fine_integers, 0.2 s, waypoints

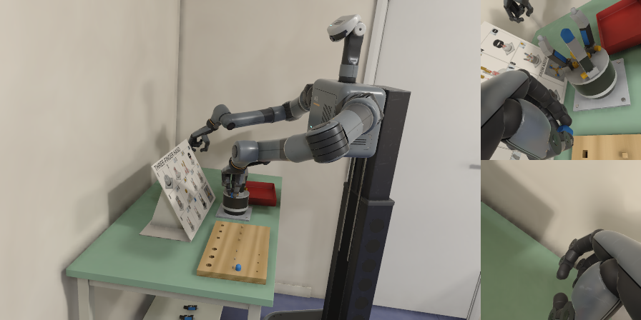R 527 -479 170, -1 0 -100, 94 -33 -1, 7, tips 17 30 107, 25 63 109, 6 44 75, -13 40 67. L 434 16 157, -2 -3 -100, -22 98 -2, 6, tips 16 -36 123, 25 -59 125, 6 -58 124, -14 -43 56. Base. Camera 691 1313 679, -20 -94 -29, -98 18 8
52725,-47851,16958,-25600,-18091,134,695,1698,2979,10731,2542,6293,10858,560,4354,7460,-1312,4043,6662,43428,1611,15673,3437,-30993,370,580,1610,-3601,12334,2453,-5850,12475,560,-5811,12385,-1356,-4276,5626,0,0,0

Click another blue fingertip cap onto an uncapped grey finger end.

52737,-47855,16915,-25585,-18086,121,692,1692,2988,10730,2530,6300,10854,560,4355,7471,-1314,4042,6672,43415,-3396,18260,1128,-31058,351,0,1831,-4960,11907,2352,-4944,12165,560,-5357,12171,-1341,-4250,5661,3,3,2
